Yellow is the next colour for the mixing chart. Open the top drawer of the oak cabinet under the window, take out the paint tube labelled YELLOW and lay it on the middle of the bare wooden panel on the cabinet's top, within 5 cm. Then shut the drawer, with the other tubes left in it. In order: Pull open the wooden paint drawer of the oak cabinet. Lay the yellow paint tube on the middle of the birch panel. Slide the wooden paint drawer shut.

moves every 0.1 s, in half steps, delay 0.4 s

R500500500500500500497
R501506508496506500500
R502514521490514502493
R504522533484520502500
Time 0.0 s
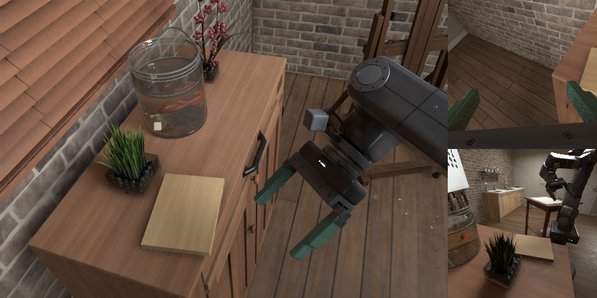C545 R512619323430560461466520592110e582555261

R506528541479524502489
R507530545477528503500
R508530546477530503496
R508532546478528504500
R507534549478528504495
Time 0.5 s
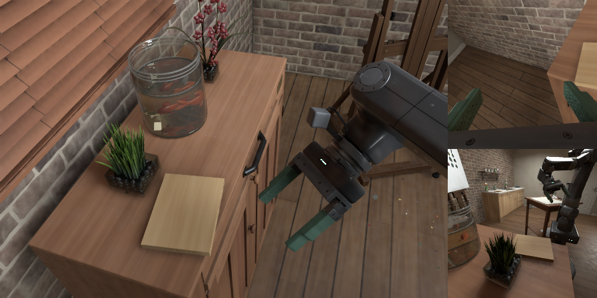C545 R513623328425556464476528593099e580555264

R507532549475528503500
R507532551476528505496
R509534550476528505500
R509536550476526505495
R509534550476526505500
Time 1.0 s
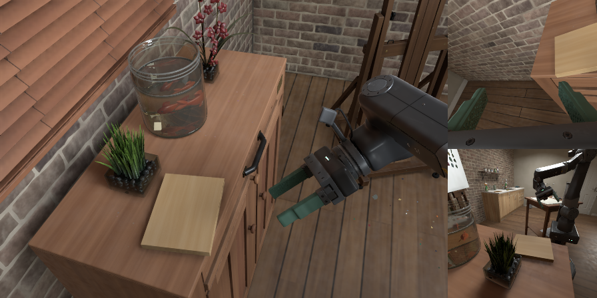C545 R515632342415546474499548588090e576554276

R509536555476528505495
R509536555477528507500
R511538556477528507495
R511538556477526507500
R510538558477526507494
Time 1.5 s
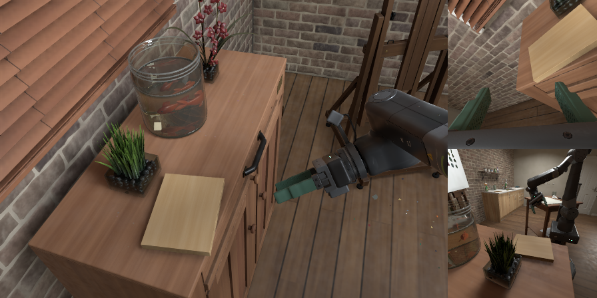C545 R518641356408537487517567572076e574556292

R511540560477528507500
R513542559477528507495
R512544562477528507500
R511544566478528509494
R511546566478526509500
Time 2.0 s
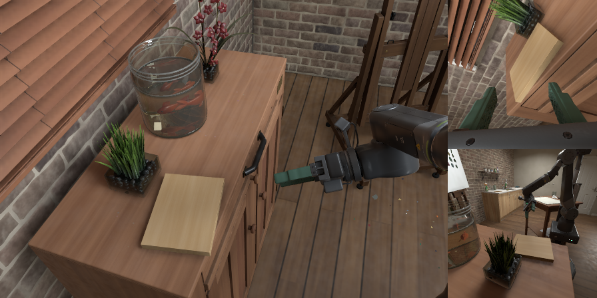C545 R521652372404529503527583550065e575560309

R512548568478526509493
R514548572478528509500
R512550573478528511494
R512550573478528511500
R512550573480528510496
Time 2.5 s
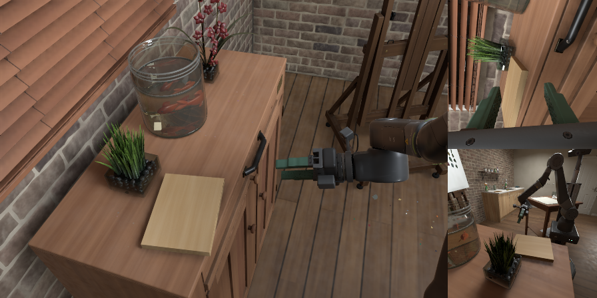C545 R524664390405524522529593523047e578568327

R511544565484524509500
R508536553488518507500
R504522533491512506500
R501508513
R500500500
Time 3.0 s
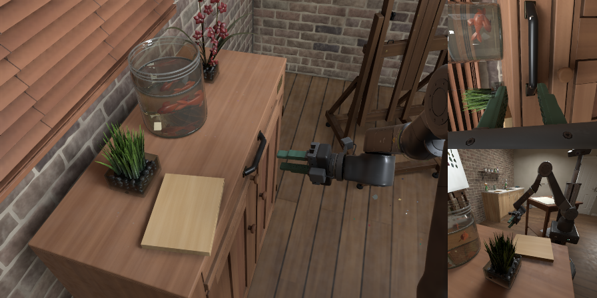C545 R528678411411521541522598497037e580579343

hold
hold
hold
hold
R499496496
hold
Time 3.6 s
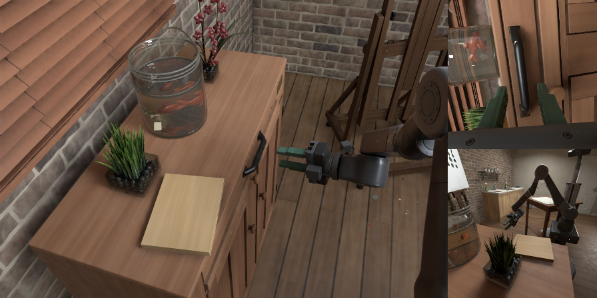C545 R529682417413521546518598490037e580585349

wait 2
R480504508
R460508518
R454510520
R460508518
R465506516
R469504514
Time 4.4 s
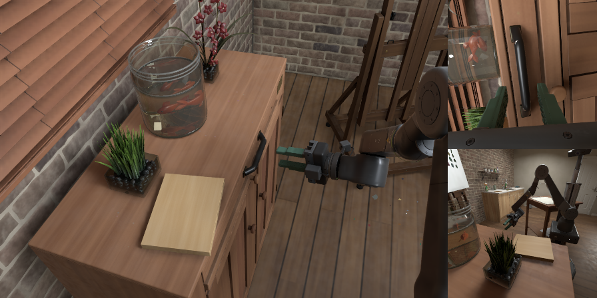C545 R527682417413521546518598490037e579585349

R473506513
R477504511
R485502506
hold
hold
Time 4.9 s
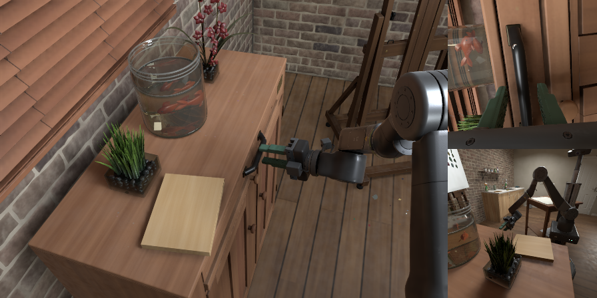C545 R517685423413521546518598490037e573588353

R501498497500500500463
hold
hold
hold
hold
hold
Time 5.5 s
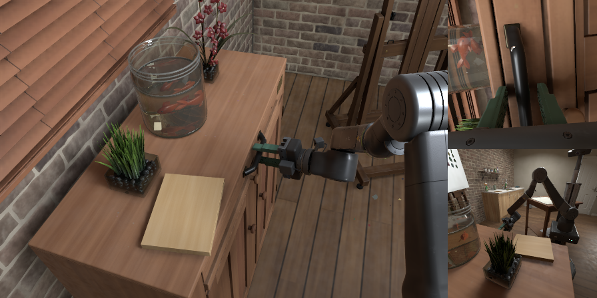C545 R513686425413521546518598490037e571590354

hold
hold
R515496494
R532496487
R552496479
R563498475
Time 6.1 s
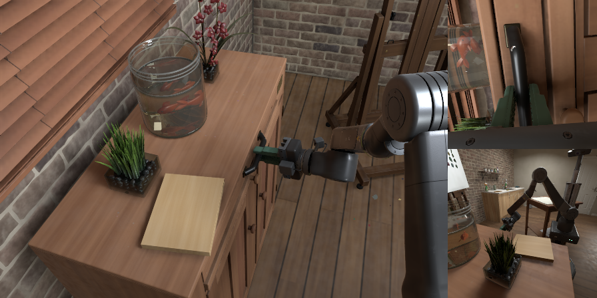C545 R513686425413521546519598491017e571590354

R575498472
R582498469
R586496468
R588496467
R588496467
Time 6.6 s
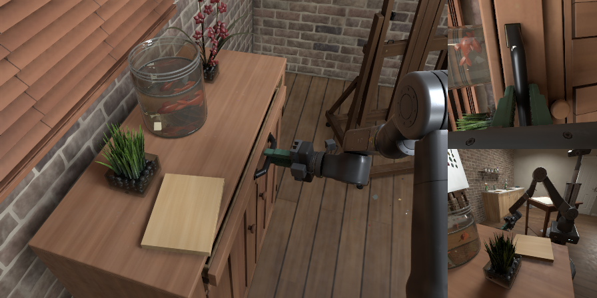C545 R520686422413521545519598492017e576588353

R588498467
R586498468
R582498469
R573496473
R563496475
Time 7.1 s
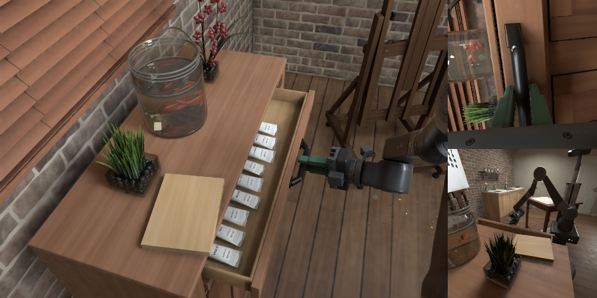C545 R545686413413521545519598492017e590586349

R550496480
R539496484
R522496491
hold
hold
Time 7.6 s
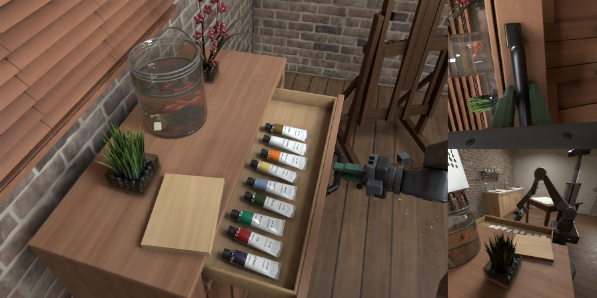C545 R566686406413521545519598492017e603586345

R499498498500500500500
hold
hold
hold
R499498498500500500520
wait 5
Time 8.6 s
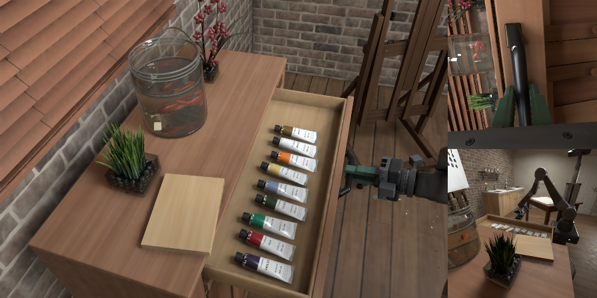C545 R571686404413521545519598492017e606586344

R499500498
R521492487498508501500
R545480478498514501500
R539472478507506491500
R513468489515496477500
R491468499519490471500
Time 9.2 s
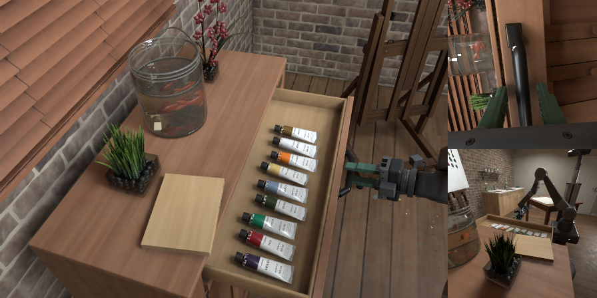C545 R571686404413521545519598492037e606586344

R481466501520486470503
R480466504521484472500
R480466504519484473500
R477470503519486473500
R475472503521486472500
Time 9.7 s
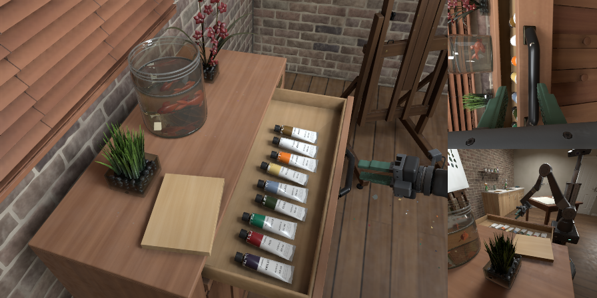C545 R578679400417526550529596498037e605578334

R473476502521484472500
R471478503519482473500
R469484504517482474500
R467488503519480473500
R462492502520478475500
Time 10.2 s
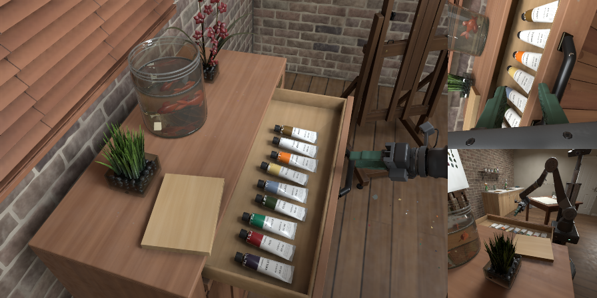C545 R572670401420540544553581523040e596570326

R460498501518478476503
R458502502516478476500
R456504503516478476500
R456508503516478476500
R456508503516476476500
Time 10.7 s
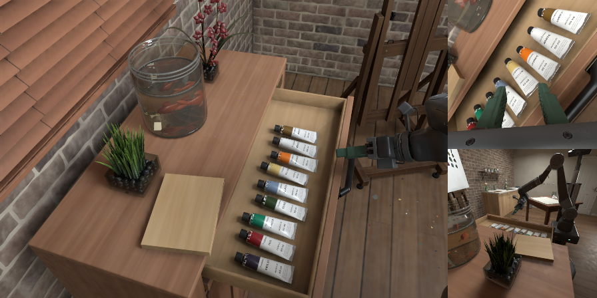C545 R563667403424552538565560548040e587565320

R456510503517476478500
R457514504517476478500
R459518506517476478500
R462522507517476478500
R464526508517476478500
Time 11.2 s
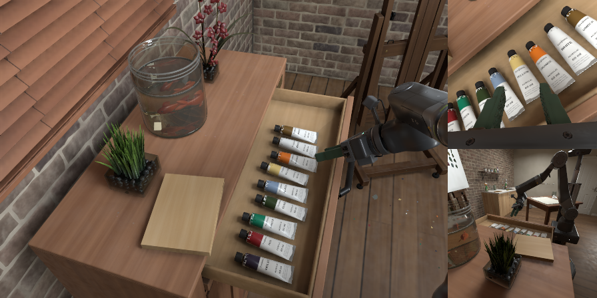C545 R552668404429564531563536569043e580564319

R467528509515476479500
R473526509512480482500
R481522506510484487500
R488512503508492493500
R496504500503498497500
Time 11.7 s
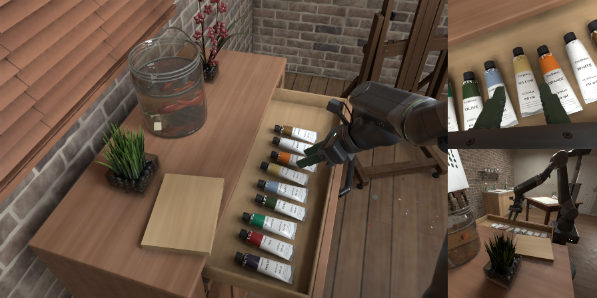C545 R541674406437573526550511586043e573566322

hold
hold
R486518503500498500500
R473536509
R470540512
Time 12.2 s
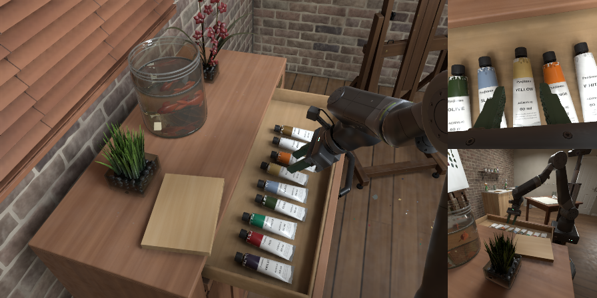C545 R536679408442578525539500592043e569568325

R476534510
R479530506
R481524506
R488514503
hold
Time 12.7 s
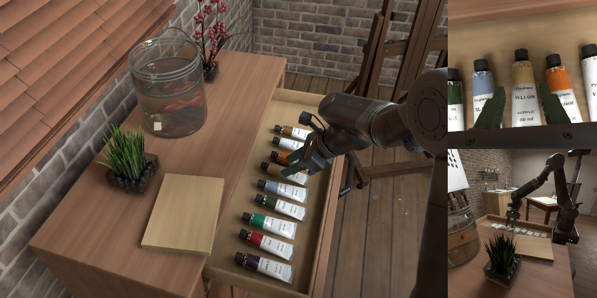C545 R532685410442578524539500592043e566571330

hold
R499498498500500500496
R499498498
hold
hold
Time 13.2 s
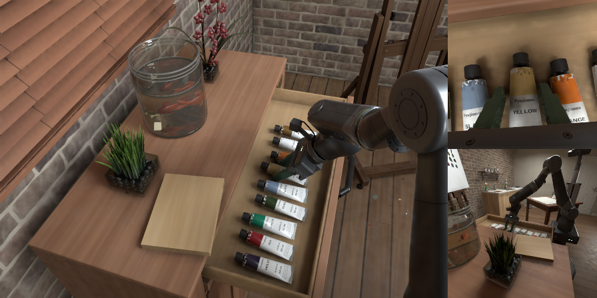C545 R528691411442578524539500592043e564574335

R502498499500500500496
hold
R499498498500500500496
hold
R501498497502500499496
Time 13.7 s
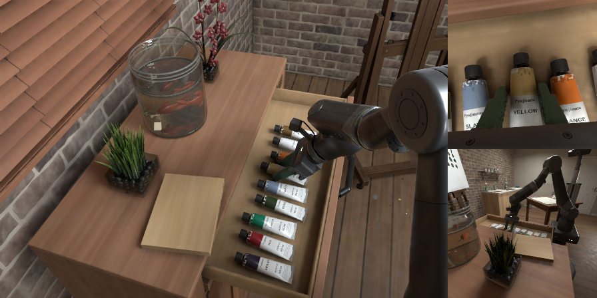C545 R528691411442578524539500592035e564574335

hold
hold
R499498498
hold
R499494498
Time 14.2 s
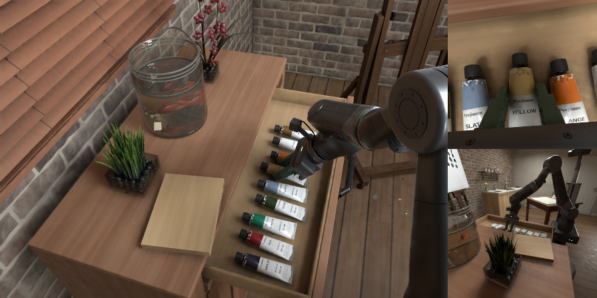C545 R528691411442578525539500592034e564574335

R503478497
R505456496
R507432495
R507416495
R506406493
R498406490
R476418477
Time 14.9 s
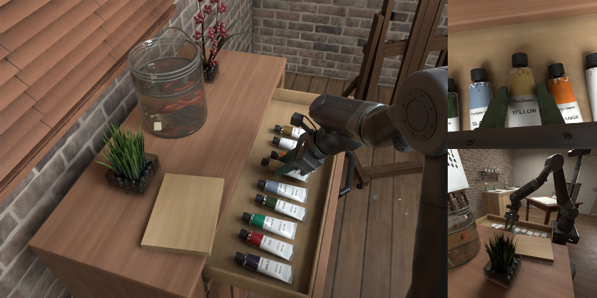C545 R528684411442578525539500592034e564572332

R449438464
R428466453
R417486449
R414498446
R414498446499500503500
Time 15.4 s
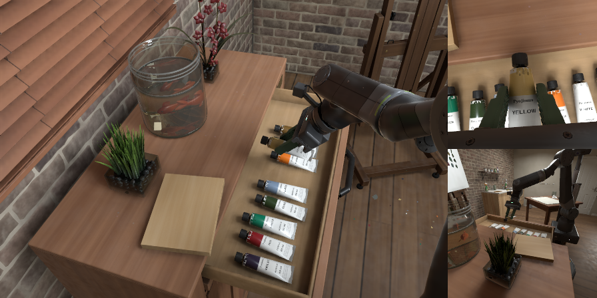C545 R526661407442578525539499592034e566564317

R414498446
R414498446
R414498446
R416498445
R416498445
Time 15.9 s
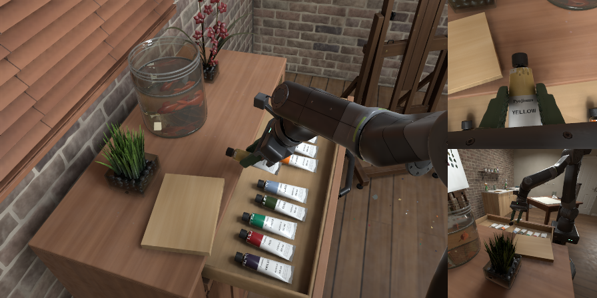C545 R503659394442578524539500592034e561560306

R417498447
R419498448
R428502453
R448518467
R474530483
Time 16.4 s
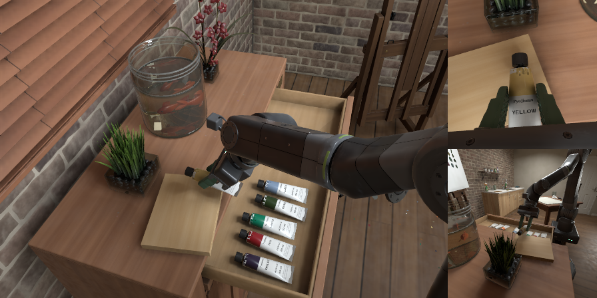C545 R479659380442578524539500592034e554560300

R491522493
hold
hold
hold
hold
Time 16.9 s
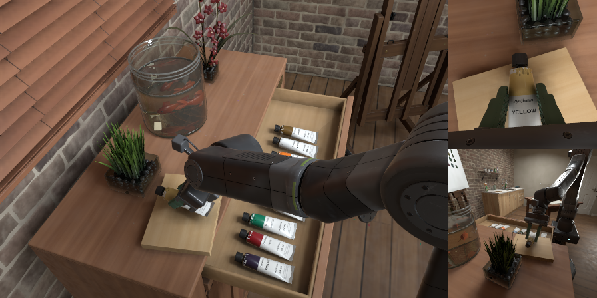C545 R465663372442578524539500592034e547562299

hold
R504498499
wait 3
R501510497
R501520497
R502522499
R502518499500500500521
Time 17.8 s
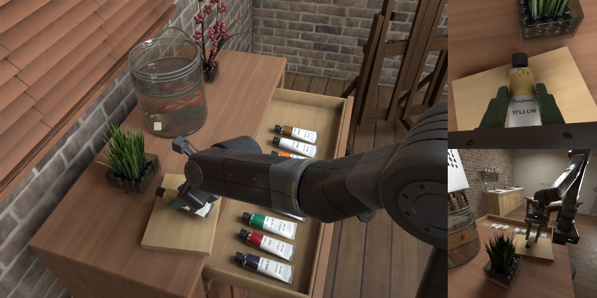C545 R465664372442578524539500592034e546562299

R501510497
R501502497
hold
hold
hold
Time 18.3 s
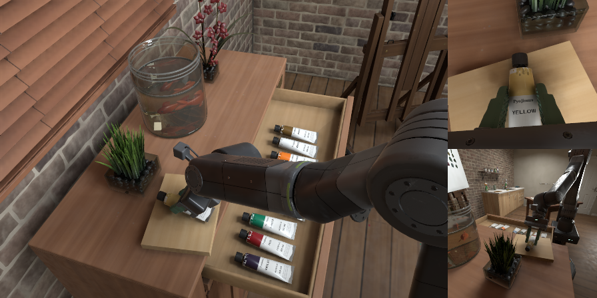C545 R465668372442578524539500592034e544563301

R520474492
R543452483500502500493
R569444479503504501500
R588456482502506499481
R601476488500506500500
R607496492500504500484
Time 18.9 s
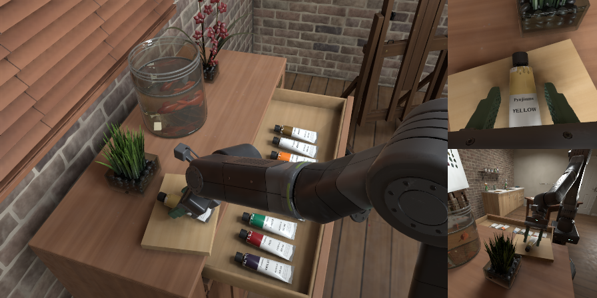C545 R467667371442578524539500592055e546562300

R607506494500504500500
R607510494500506500488
R608510496499506498500
R608510496499504498497
R608512496500504500500
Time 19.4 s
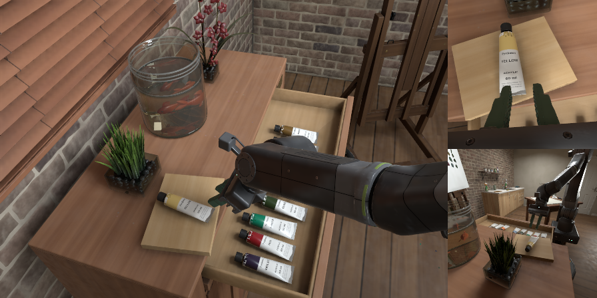C545 R490658367442577528543500590024e563556288

R607516494500506500500
R605518495
R606518496499504498500
R606518496499506498500
R604522497500506500491
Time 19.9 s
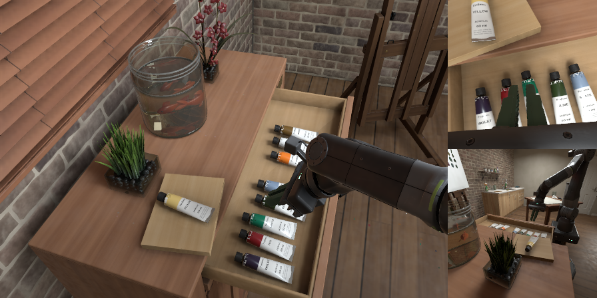C545 R520661366443577530547500588009e573555280

R597538496500504500500
R587558498499504498500
R559576498
R534588499
R514580499
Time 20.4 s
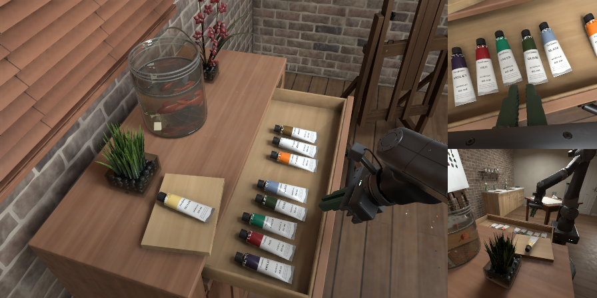C545 R548666364444576533551500586009e576555278

R504560499
R499532498
R499510498
hold
hold
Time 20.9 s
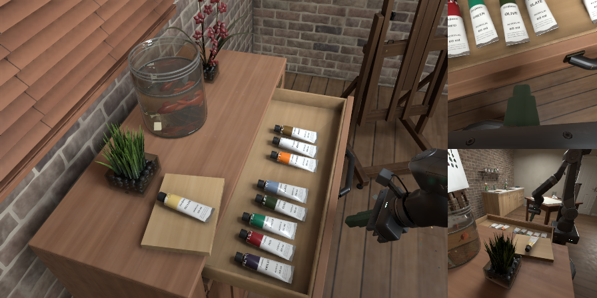C545 R562685364445577533552500585000e580558300

hold
hold
hold
R497500499
hold
R497500499
